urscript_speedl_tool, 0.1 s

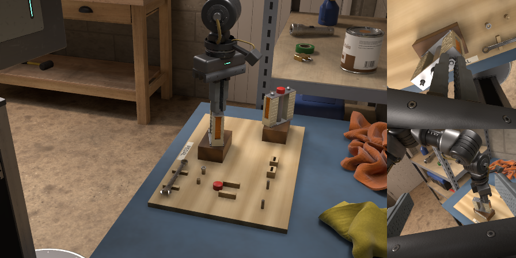R -195 61 791, 77 23 60, 58 15 -80, 110. L 59 411 907, 0 100 0, -80 0 -60, 9. Base. Camera 558, 0 46 89, 100 -1 0

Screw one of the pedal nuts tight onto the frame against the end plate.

speedl(in_tool([0.000, 0.000, 0.000, 0.00, 0.00, 0.00]), a=5) # right
rq_move(0) # right
speedl(in_tool([0.003, 0.002, 0.001, -0.01, 0.00, 2.21]), a=5) # left
rq_move(255) # left
set_base([0.000, 0.000, 0.00])
